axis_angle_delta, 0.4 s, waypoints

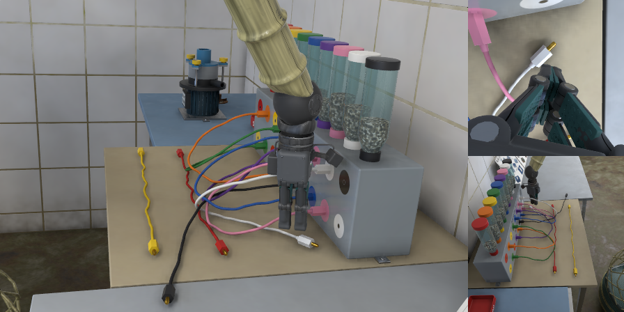R 769 -468 55, 4 -2 -100, -53 -85 -1, 0. Base. Camera 327 -1335 503, 32 89 -32, 94 -32 5

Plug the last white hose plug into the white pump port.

position: 0.1 -1.0 0.8; rotation: 0.01 0.00 1.00 17.3
